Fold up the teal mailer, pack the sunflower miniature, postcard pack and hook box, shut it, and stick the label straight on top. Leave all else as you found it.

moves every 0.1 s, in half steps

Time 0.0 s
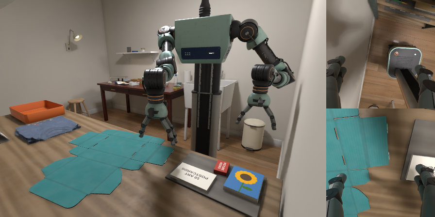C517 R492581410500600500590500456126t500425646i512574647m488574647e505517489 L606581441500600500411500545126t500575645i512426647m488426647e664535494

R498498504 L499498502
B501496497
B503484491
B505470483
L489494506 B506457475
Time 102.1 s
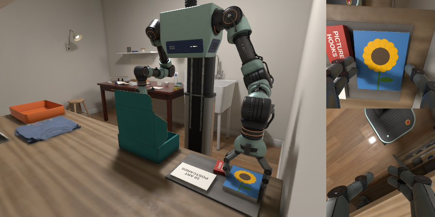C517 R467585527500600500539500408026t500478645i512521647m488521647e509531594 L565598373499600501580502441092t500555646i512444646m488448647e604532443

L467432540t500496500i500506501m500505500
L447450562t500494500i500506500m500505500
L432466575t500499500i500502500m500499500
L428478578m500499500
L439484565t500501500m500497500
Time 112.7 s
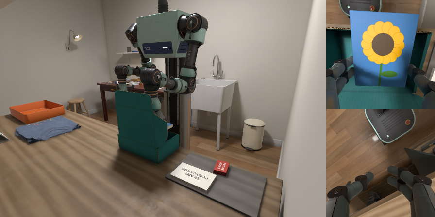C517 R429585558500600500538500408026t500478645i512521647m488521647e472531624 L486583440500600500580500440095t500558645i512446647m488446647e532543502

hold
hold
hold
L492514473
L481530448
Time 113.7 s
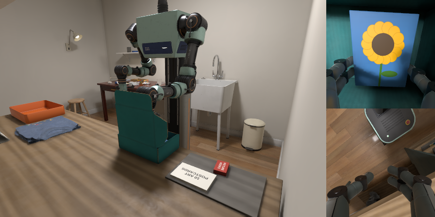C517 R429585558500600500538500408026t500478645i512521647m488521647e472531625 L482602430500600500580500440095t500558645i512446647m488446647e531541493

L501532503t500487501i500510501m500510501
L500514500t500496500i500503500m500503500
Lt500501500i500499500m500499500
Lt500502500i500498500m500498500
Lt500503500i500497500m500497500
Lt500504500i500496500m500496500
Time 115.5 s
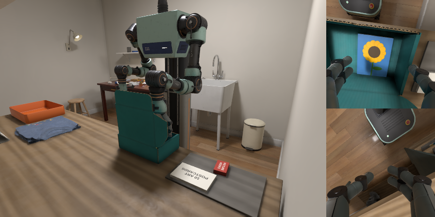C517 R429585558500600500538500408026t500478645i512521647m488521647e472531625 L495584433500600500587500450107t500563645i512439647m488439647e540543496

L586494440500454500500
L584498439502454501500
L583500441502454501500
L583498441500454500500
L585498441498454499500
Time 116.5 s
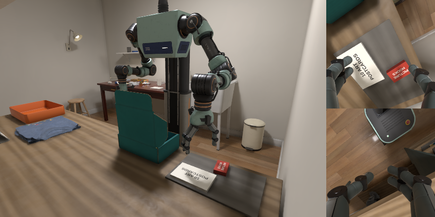C517 R429585558500600500538500408026t500478645i512521647m488521647e472531625 L534586398499600501592500540107t500563645i512439647m488439647e574527468

L483516440498442499500
L466520443498442499500
L459520445498442499500
L458518451498448499500
L474510471498468499500
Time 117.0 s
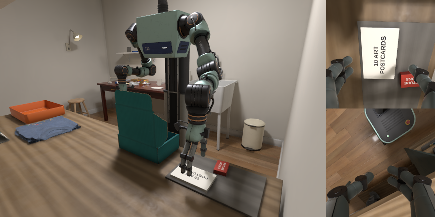C517 R429585558500600500538500408026t500478645i512521647m488521647e472531625 L525591383499600501559500580107t500563645i512439647m488439647e554524457

hold
L501496503
hold
hold
hold
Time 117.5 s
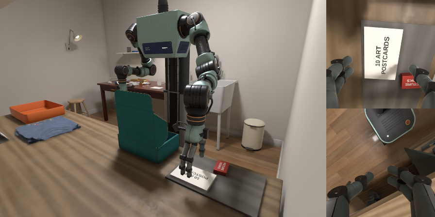C517 R429585558500600500538500408026t500478645i512521647m488521647e472530625 L525591383500600500558500581107t500563645i512439647m488439647e552523457

L496498498
hold
hold
hold
L501528507
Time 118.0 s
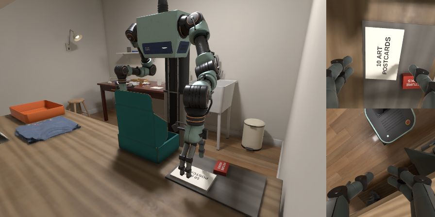C517 R429585558500600500538500408026t500478645i512521647m488521647e472531625 L524592382500600500558500581107t500563645i512439647m488439647e551523456

L501556507500502500500
L499558506500504500500
L501544503
L501524503
hold
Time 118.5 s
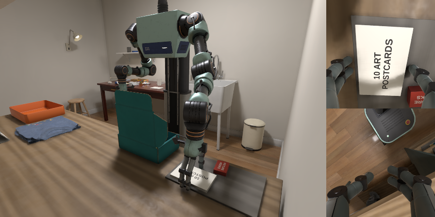C517 R429585558500600500538500408026t500478645i512521647m488521647e472531625 L525604383500600500560500580107t500563645i512439647m488439647e547522456

hold
Lt500496501i500504500m500504500
Lt500491501i500506500m500506500
Lt500495501i500503500m500503500
Lt500491501i500505501m500505501
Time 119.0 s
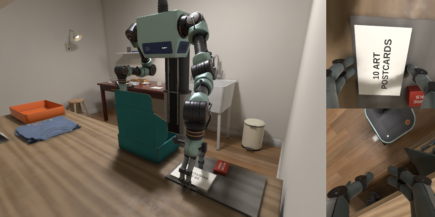C517 R429585558500600500538500408026t500478645i512521647m488521647e472531625 L525604383500600501560499580100t500560645i512443647m488443647e547522456

Lt500492501i500505501m500505501
Lt500491501i500506501m500506501
L499500502t500491501i500506501m500506501
L499482502t500491500i500506500m500506500
L503462503t500491500i500507500m500507500
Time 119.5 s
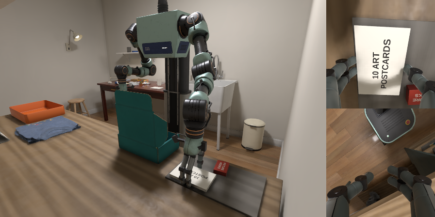C517 R429585558500600500538500408026t500478645i512521647m488521647e472531625 L524601383500600500560500580087t500552646i512448647m488448647e547523456

L509436510t500491500i500507500m500508500
L516424523t500489500i500509500m500509500
L534430548t500487500i500510500m500510500
L542448573t500486499i500511499m500512499
L525462592t500484499i500512500m500513500
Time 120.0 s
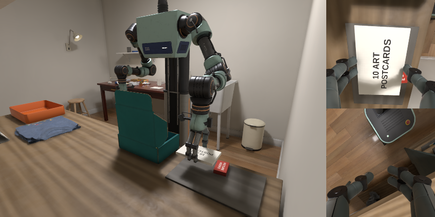C517 R429585558500600500538500408026t500478645i512521647m488521647e472530625 L531585395500600499560500580084t500551646i512450647m488450647e566527464

L494472593t500483499i500513500
L458484584
L431494572
L417498568
L416498566
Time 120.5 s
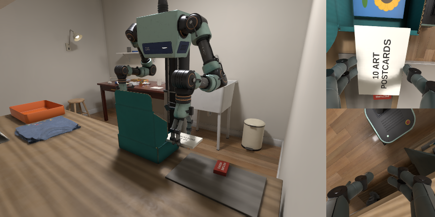C517 R429585558500600500538500408026t500478645i512521647m488521647e472531625 L516583416500600500560500580084t500551646i512450647m488450647e567534477

L415498568
L415496568
L417496568
L418498567
L416498566
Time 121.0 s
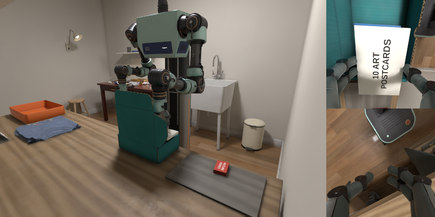C517 R429585558500600500538500408026t500478645i512521647m488521647e472531625 L493583434500600500560500580084t500551646i512450647m488450647e543543493

L422498562
L454498539
L487498514
hold
hold
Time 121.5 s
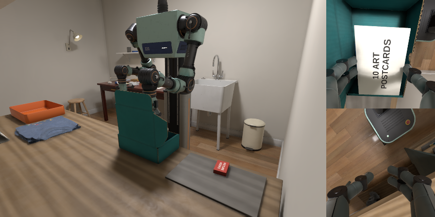C517 R429585558500600500538500408026t500478645i512521647m488521647e472531625 L485583441500600500560500580084t500551646i512450647m488450647e531543503

hold
hold
hold
L502500501
hold
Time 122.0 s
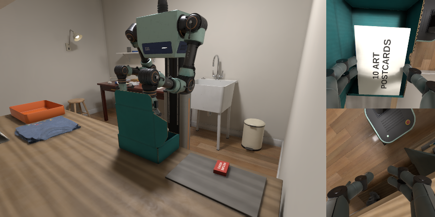C517 R429585558500600500538500408026t500478645i512521647m488521647e472531625 L485583441500600500560500580084t500551646i512450647m488450647e531543502

hold
hold
L495530496
L490560489500502500500
L491568490
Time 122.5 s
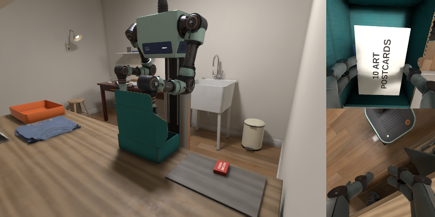C517 R429585558500600500538500408026t500478645i512521647m488521647e472531625 L483592439500600501560499580084t500551646i512450647m488450647e531543502

L495564491
L501546498
L502530501t500488500i500510500m500510500
L503514503t500496500i500503500m500503500
Lt500501500i500499500m500499500
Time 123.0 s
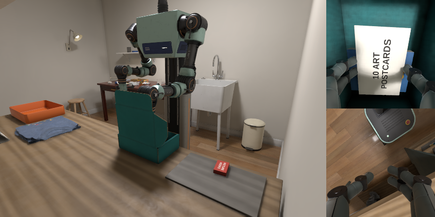C517 R429585558500600500538500408026t500478645i512521647m488521647e472531625 L483601438500600500560500580086t500552646i512449647m488449647e531543501

Lt500502500i500498500m500498500
Lt500503500i500497500m500497500
L500502500t500503500i500495500m500495500
Lt500505500i500494500m500494500
Lt500504500i500493500m500493500
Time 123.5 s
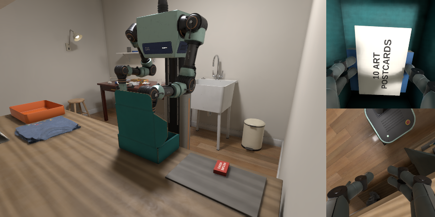C517 R429585558500600500538500408026t500478645i512521647m488521647e472531625 L483601438499600500560501580095t500557646i512444647m488445647e532543501

Li500494500m500493500
Li500495500
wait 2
Li500501500m500501500
Lt500496500
Lt500490501i500507501m500507501
L504492502t500484500i500511501m500511501
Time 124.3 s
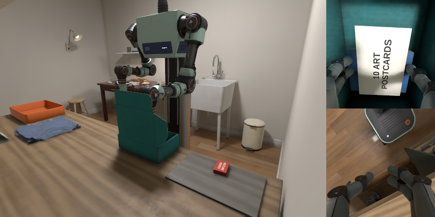C517 R429585558500600500538500408026t500478645i512521647m488521647e472531625 L483601438500600500560500580097t500556646i512441647m488442647e532543501

L508454508t500481500i500513501m500513501
L510416513497502501500t500489500i500509501m500509501
L512420518490512507500t500502500i500502500m500502500
L514448522481524513500t500512500i500501499m500501499
L516472523470534518500t500503500i500508499m500508499
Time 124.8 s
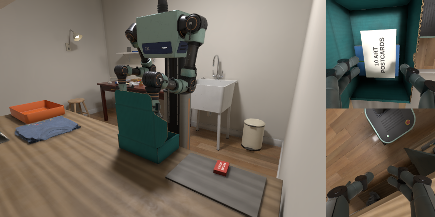C517 R429585558500600500538500408026t500478645i512521647m488521647e472531625 L485585442492599489570513571080t500549646i512452647m488452647e535544509

L525486513464538517500t500493499i500509499m500509499
L549496482476542509500t500498500i500500499m500500499
L576504451492546499500t500492499i500503500m500503500
L589510432500546491500t500497500i500504500m500503500
L588510430505542489500i500505500
